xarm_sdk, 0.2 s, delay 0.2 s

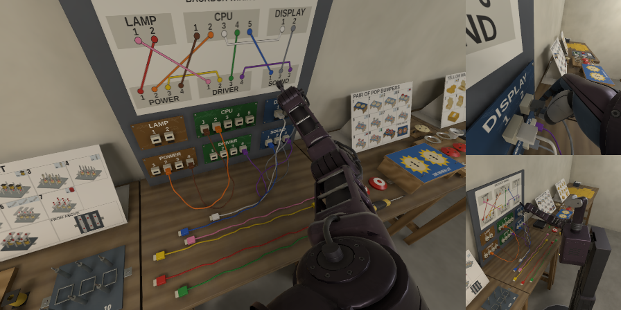R 508 -660 1121, 55 -24 -80, -37 -93 3, 6, tips 12 27 104, 13 53 106, 6 38 53, -8 37 47, -19 35 43. Base. Head -38 43. Camera 114 -53 1524, 58 -44 -68, -61 -79 0
arm.set_servo_cartesian([507.9, -660.4, 1120.6, 178.1, -37.1, -20.6])
arm.set_gripper_position(61)
arm.move_thumb(11.7, 27.0, 103.8)
arm.move_index(12.7, 52.6, 105.7)
arm.move_middle(5.8, 38.2, 53.1)
arm.move_ring(-8.1, 36.5, 47.1)
arm.move_little(-18.7, 35.2, 43.1)
base.move(0.0, 0.0, 0.0)
head.move(-37.6, 43.1)

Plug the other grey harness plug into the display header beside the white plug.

arm.set_servo_cartesian([510.0, -660.8, 1117.5, 179.1, -42.3, -21.3])
arm.set_gripper_position(0)
arm.move_thumb(20.3, 62.2, 84.7)
arm.move_index(22.2, 13.2, 80.7)
arm.move_middle(5.8, 37.7, 52.8)
arm.move_ring(-8.2, 36.2, 46.8)
arm.move_little(-18.5, 35.2, 43.2)
base.move(0.0, -0.2, 0.0)
